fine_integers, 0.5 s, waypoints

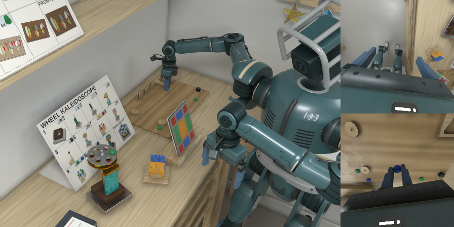R -28 -709 118, 0 0 -100, -85 -52 0, 21. L 415 -31 339, 0 0 -100, 0 -100 0, 110. Base. Camera 1119 415 1145, -58 -55 -60, -72 69 6
-2787,-70948,11809,-27386,15347,-20,2081,41497,-3108,33876,-31411,6,-9,11000,0,0,0

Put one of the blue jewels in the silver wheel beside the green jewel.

13748,-63646,18068,-27386,15347,-20,1496,41513,-3135,33889,-31416,6,-6,11000,0,-3,-1
